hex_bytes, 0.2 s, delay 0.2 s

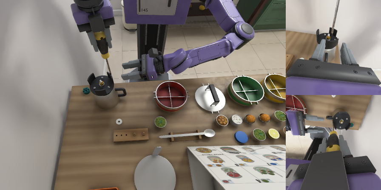R -124 335 375, 0 100 0, -93 0 -36, 33. L -65 481 385, -96 28 -1, -1 -1 100, 45. Base. Camera 674, 1 87 50, 100 -1 0

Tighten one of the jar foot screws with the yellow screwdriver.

82D8568058008025A4C126EE7DF8628476C67ED862800800800
